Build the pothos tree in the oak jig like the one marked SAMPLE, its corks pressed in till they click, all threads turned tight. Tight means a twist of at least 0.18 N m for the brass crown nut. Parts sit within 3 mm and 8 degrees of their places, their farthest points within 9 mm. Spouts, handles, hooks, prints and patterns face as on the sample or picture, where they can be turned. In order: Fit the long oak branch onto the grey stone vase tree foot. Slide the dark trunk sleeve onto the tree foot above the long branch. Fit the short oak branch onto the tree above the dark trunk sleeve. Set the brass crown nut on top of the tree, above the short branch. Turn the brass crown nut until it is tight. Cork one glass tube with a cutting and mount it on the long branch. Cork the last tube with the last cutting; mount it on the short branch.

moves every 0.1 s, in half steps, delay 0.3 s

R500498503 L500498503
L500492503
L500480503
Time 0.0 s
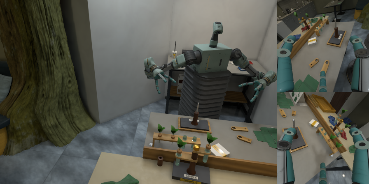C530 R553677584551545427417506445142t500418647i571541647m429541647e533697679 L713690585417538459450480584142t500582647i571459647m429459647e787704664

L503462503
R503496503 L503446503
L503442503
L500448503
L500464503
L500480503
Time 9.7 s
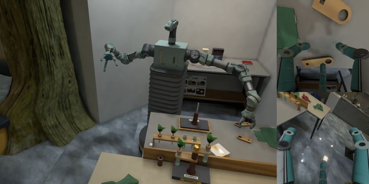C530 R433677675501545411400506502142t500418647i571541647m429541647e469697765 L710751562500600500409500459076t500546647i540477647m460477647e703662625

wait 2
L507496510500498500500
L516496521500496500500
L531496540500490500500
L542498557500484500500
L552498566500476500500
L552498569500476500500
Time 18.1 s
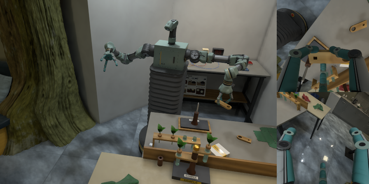C530 R433677675501545411400506502142t500418647i571541647m429541647e469697765 L661706576498600499591501458043t500528645i521492644m466482647e707646631

L442480501500450500500
L442482501499450501500
L439480501499452501500
L432480503499452501500i492501497m519509495e456524442
L422480502500452500500e446512432
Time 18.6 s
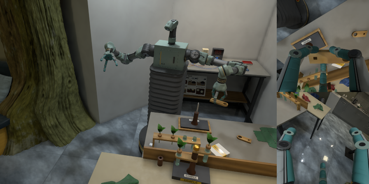C530 R433677675501545411400506502142t500418647i571541647m429541647e469697765 L649702576498600498600501491043t500528645i521491644m465482647e702659622

L412486500500456500500e439504428
L404492500500462500500e435502427
L415504500500472500500e442502439
L439516501i490499497m517511495e460504460
L466520503e482504482
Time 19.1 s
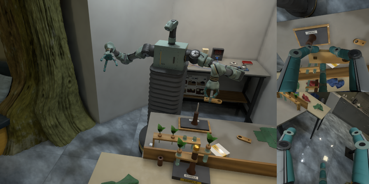C530 R433677675501545411400506502142t500418647i571541647m429541647e469697765 L635699576499600497597502525043t500528645i522493644m466481647e693665609

L487514504499498501500
L497506503
hold
Li490498498
hold
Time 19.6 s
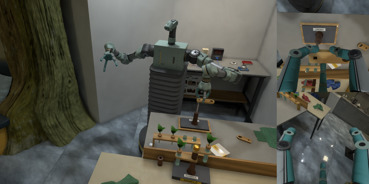C530 R433677675501545411400506502142t500418647i571541647m429541647e469697765 L622702576500600497593501537043t500528645i521493644m466482647e685665601

hold
hold
L504498501
hold
hold
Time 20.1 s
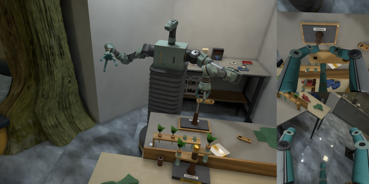C530 R433677675501545411400506502142t500418647i571541647m429541647e469697765 L622702576499600496593502537043t500528645i521492645m466482647e685665601

hold
Li490497497m517511495
hold
hold
L501500501i492501497m519509495
L500504503
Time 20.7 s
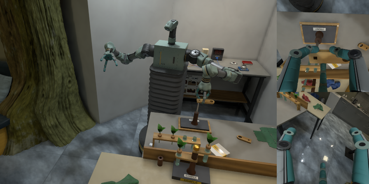C530 R433677675501545411400506502142t500418647i571541647m429541647e469697765 L622702576499600496593502537043t500528645i521492645m466482647e685665602

L499508504
L499512504e501502501
L500512506499500501500e504498504
L501514504e506498506
L501514504i491498497m517510494
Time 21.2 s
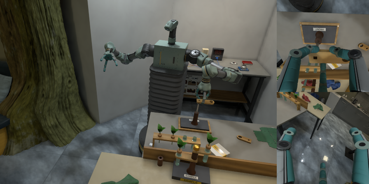C530 R433677675501545411400506502142t500418647i571541647m429541647e469697765 L622703576499600496593502537043t500528645i521493644m466481647e685666602

L501514501
L501512501
L501512501
L501512501m516511495
L501512501
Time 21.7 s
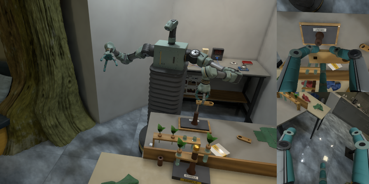C530 R433677675501545411400506502142t500418647i571541647m429541647e469697765 L622706576499600496593503537043t500528645i521493644m466482647e686666603

hold
hold
Li491497498
hold
hold
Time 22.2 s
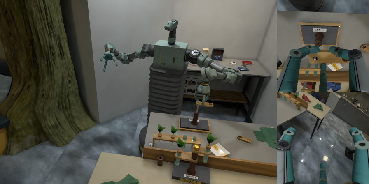C530 R433677675501545411400506502142t500418647i571541647m429541647e469697765 L622709576499600496593503537043t500528645i521493644m466482647e686667603

L501512501
L501528501
L501552501
L501568501
L501578501
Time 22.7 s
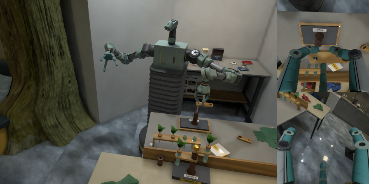C530 R433677675501545411400506502142t500418647i571541647m429541647e469697765 L622709576499600496593503537043t500528645i521492644m466482647e686667603

L501576501
L501562501
L501544501t500496499i494500498m513508496
L501524501t500499500i498499500m505503499
Lt500501500i501500500m499500500
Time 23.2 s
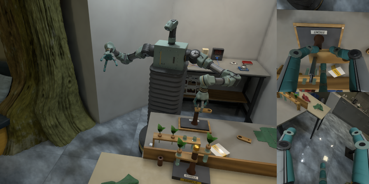C530 R433677675501545411400506502142t500418647i571541647m429541647e469697765 L622724576499600496593502537043t500528645i521492644m466482647e687674606

Lt500502500i502498500m498499500
Lt500503500i503497500m497499500
Lt500504500i504497500m497498500
Lt500514501i517487502m491494500
Lt500514501i516487502m494495499
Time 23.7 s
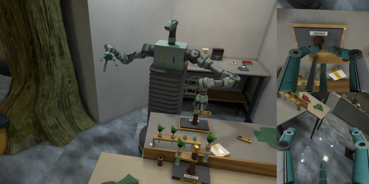C530 R433677676501545411400506502142t500418647i571541647m429541647e469697765 L622728576499600496593503537047t500529645i522493644m463481647e687676607

Li513489502m498497499
Lt500505501i506494501m503500500
Lm503501500
hold
Lt500501500
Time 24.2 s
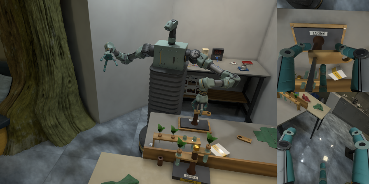C530 R433677675501545411400506502142t500418647i571541647m429541647e469697765 L622728576499600496593503537075t500544646i539479646m457476647e687676607

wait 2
L501488501
L503474503
L501454501
L501436501
L500422503
L500414503
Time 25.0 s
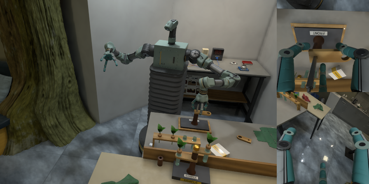C530 R433677675501545411400506502142t500418647i571541647m429541647e469697765 L622727576499600496593502537076t500546647i540477647m460477647e687676607

L500410503
L501410501
L503412503
L503418503
L503434503
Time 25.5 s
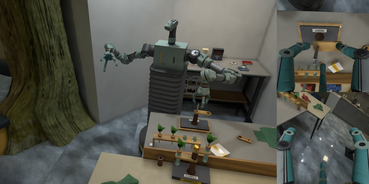C530 R433677675501545411400506502142t500418647i571541647m429541647e469697765 L622711576499600496593503537076t500546647i540477647m460477647e686669604

L501450501
L500472503
hold
hold
L501498501
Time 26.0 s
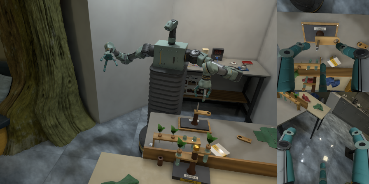C530 R433677675501545411400506502142t500418647i571541647m429541647e469697765 L622697576499600496593503537076t500546647i540477647m460477647e685662601

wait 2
B501497499
B505489498
B511478495
L493496501 B517465492
B521455489
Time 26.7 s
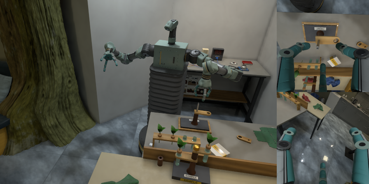C530 R433676676501545411400506502142t500418647i571541647m429541647e469697766 L621696576499600496593503537076t500546647i540477647m460477647e684661601

B525446488
L492496503499500499500 B528440487
B530436486
L506498503 B529436485
B528439486
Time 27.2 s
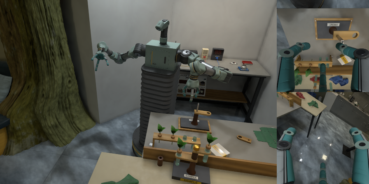C530 R409677679498545411400506505142t500418647i571541647m429541647e451697767 L595696573499600496594503534076t500546647i540477647m460477647e662661596

B526444487
B523451489
B519461491
B513472494
B508484496
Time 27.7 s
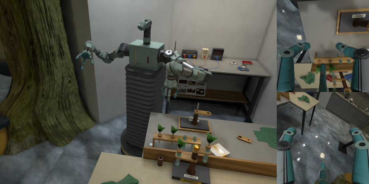C530 R375677685494545411401507510142t500418647i571541647m429541647e421697771 L555696571499600495595502530076t500546647i540477647m460477647e624661591

B505494498
B509498498
B519496496
B530492493
B541489491
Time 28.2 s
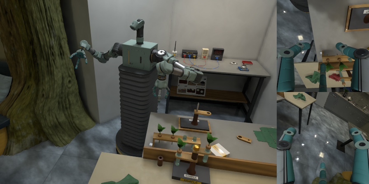C530 R364677687493545411401506511142t500418647i571541647m429541647e409697773 L542695570499600495596503528076t500546647i540477647m460477647e608661589

B549486490
B555484488
B559483487
B561483486
B561483487
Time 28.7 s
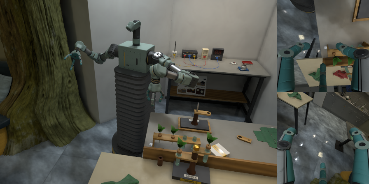C530 R354677679491545411401506514142t500418647i571541647m429541647e400697763 L529696558498600495597503526076t500546647i540477647m460477647e594661574

B558484487
B554485488
B549486489
B541488491
B532491493
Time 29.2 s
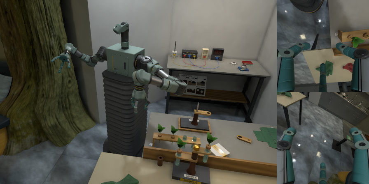C530 R332677663487545412402506518142t500418647i571541647m429541647e382697746 L502696534498600496598503521076t500546647i540477647m460477647e568661548

B521494495
B511497498
hold
hold
hold
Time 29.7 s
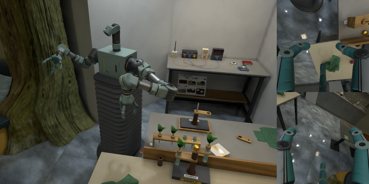C530 R317677653484545412402507521142t500418647i571541647m429541647e371697736 L482696519498600496598502518076t500546647i540477647m460477647e551661532

hold
hold
hold
hold
hold
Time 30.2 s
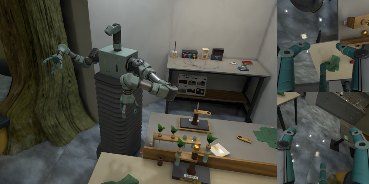C530 R318677654484545412402506521142t500418647i571541647m429541647e370697735 L483696520498600496598503519076t500546647i540477647m460477647e550661531

hold
hold
hold
hold
L510504493t500493500i494503500m506503500
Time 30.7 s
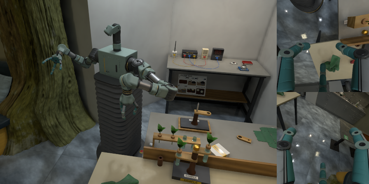C530 R317677654484545412402506521142t500418647i571541647m429541647e370697735 L483696520498600496598503519076t500546647i540477647m460477647e550661531

L521512484t500488500i489506500m511506500
L541526470500498500500t500488500
L557540458503498500500t500497499i496502499m504502499
L575554442504494499500t500494499i492505498m509505498
L586564431507492499500t500498500i498501500m502501500
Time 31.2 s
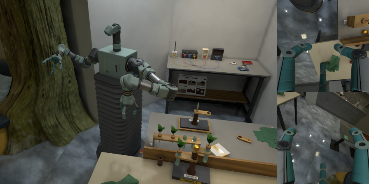C530 R317677653484545412402506521142t500418647i571541647m429541647e370697735 L484697518498600496598503518062t500538647i534481647m466480647e551661532

L593568424508490497500t500493499i493504498m507504498
L596570421510490496500t500500501i501499501m499499501
L596572421510490496500
L597572422510490496500
L597572422508490497500t500501500
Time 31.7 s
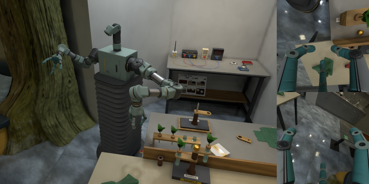C530 R317677654484545412402506521142t500418647i571541647m429541647e370697735 L498707507499600499597501522047t500532646i527485646m473484646e560662539

L597572422508490497500m499500500
L595574422508490497500
L593572424508490497500
L585568429506492497500
L575560439503494497500
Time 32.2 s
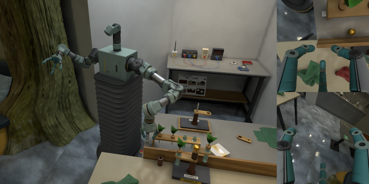C530 R317677654484545412402506521142t500418647i571541647m429541647e370697735 L519724489501600508595497530049t500533647i528484647m472483647e562664541

L555546453
L538532470
L521518484
hold
hold
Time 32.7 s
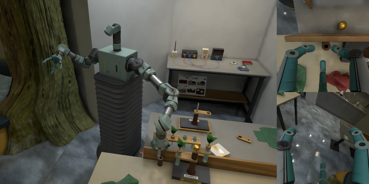C530 R317677653484545412402506521142t500418647i571541647m429541647e370697735 L534736477501599512594494534050t500533647i528484647m471484647e555670536

L501498501500500500500
hold
hold
hold
L500506503
L500514503
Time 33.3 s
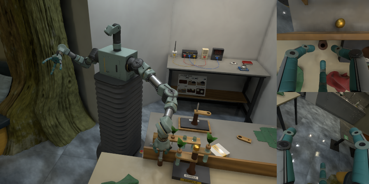C530 R317677654484545412402506521142t500418647i571541647m429541647e370697735 L537739475502599512594494534050t500533647i528484647m471484647e553671535

L499530504
L500540503
L500544503
L500538503t500496500i496502500m504502500
L500530503t500495500
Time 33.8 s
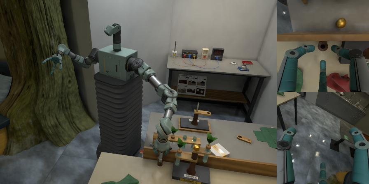C530 R317677653484545412402506521142t500418647i571541647m429541647e370697735 L537741475502599512594494534050t500533647i528484647m471484647e552672535

L500522503t500495500i496503500m504502500
L501514501t500495500i496503500m504502500
Lt500495500i496503500m504502500
Lt500495500i496502500m504503500
Lt500499500i495502500m504503500
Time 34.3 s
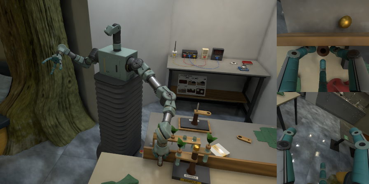C530 R317677653484545412402506521142t500418647i571541647m429541647e370697735 L537750475502599512594494534041t500528647i524486647m475485647e550676535

Lt500501500i500500499m504503500
Li501500500m504502500
Lm504502500
Lm505502500
Lm504502500
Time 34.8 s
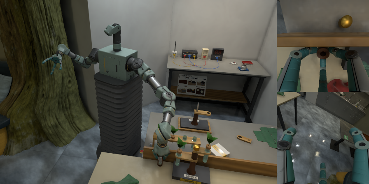C530 R317677653484545412402506521142t500418647i571541647m429541647e370697735 L537750475502599512594494534032t500526647i521487647m481489647e550677535

Lm505503500
Lm505503500
Lt500496499i495503498m504503498
Lt500491497i488507495m508505495
L500498503t500487495i484509493m512507492
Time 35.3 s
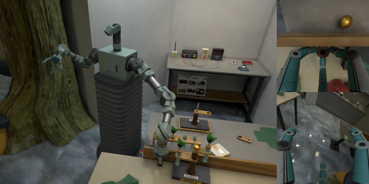C530 R317677653484545412402506521142t500418647i571541647m429541647e370697735 L537750475502599512594494534030t500526647i523487647m486492647e550677535

Li486509493
Li487509494
Lm511506494
hold
L501490501
L501478501
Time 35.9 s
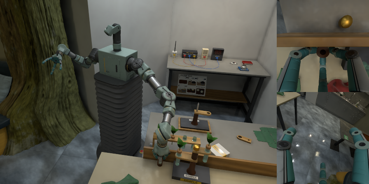C530 R317677653484545412402506521142t500418647i571541647m429541647e370697735 L537751475502599512594494534026t500525646i520488646m488493646e550677535

L501454501
L500432503
L494414503
L484404501i488510494
L463404500500504500500
L435406500500512500500
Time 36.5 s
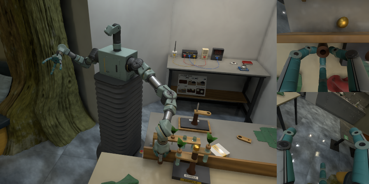C530 R317677653484545412402506521142t500418647i571541647m429541647e370697735 L537744475502599512594494534026t500525646i521488646m488493646e551674535

L407408506497524500500
L391410513497534500500
L387410526496542501500
L390410537496546501500
L394410550494548503500
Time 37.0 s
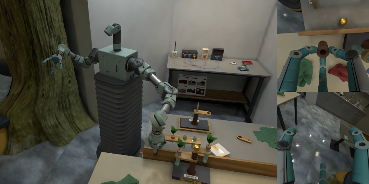C530 R317677653484545412402506521142t500418647i571541647m429541647e370697735 L526725475503599511596494527026t500525646i521488646m488493646e552666534

L402410561494548503500
L412410574496548504500
L425410586497550506500t500487495i486512493m512508493
L439410598497550506500t500485494i485513492m513509492e513456504
L453412609497550506500t500484493i483514490m515510490
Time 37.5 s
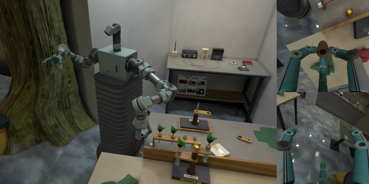C530 R317677653484545412402506521142t500418647i571541647m429541647e370697735 L504707483505600506600496495026t500525646i521488646m488493646e549660531

L469416619497548506500
L483422624497544506500
L497430622499538504500m514509491
L507438612500528503500
L511452593500518503500
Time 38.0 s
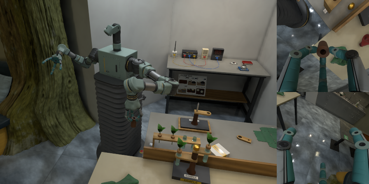C530 R317677654484545412402506521142t500418647i571541647m429541647e370697735 L492689503502600501592498461025t500525646i521489646m488493645e551651532

L514464571501510501500
L511478545
L509488523t500486494i485512492m511508493
Lt500489495i488510494m508506495
Lt500488495
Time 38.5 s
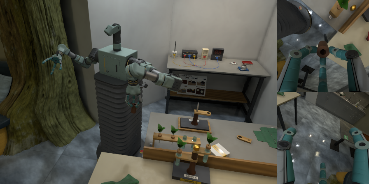C530 R317677654484545412402506521142t500418647i571541647m429541647e370697735 L493679523501600499584499446026t500525646i521489646m488493645e557647535

hold
hold
B497501501
B487502502
B473504505
B458506508
